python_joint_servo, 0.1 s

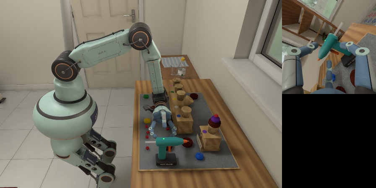R joints 1 55 107 -88 88 -10, 409 -255 888, -3 -100 -4, 0 4 -100, 66, tips 0 -41 146, 36 21 147, -36 21 146. Torso joints 259. Base. Camera 305 -843 1487, 1 83 -56, 100 -3 -3
arm.servo_j([0.010, 0.962, 1.862, -1.538, 1.529, -0.173])
arm.gripper.move(0.066)
arm.move_thumb(0.000, -0.041, 0.146)
arm.move_index(0.036, 0.021, 0.147)
arm.move_middle(-0.036, 0.021, 0.146)
torso.move(0.259)
base.move(0.000, 0.000, 0.000)

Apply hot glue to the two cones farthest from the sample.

arm.servo_j([0.058, 0.977, 1.855, -1.584, 1.513, -0.165])
arm.gripper.move(0.067)
arm.move_middle(-0.035, 0.021, 0.146)
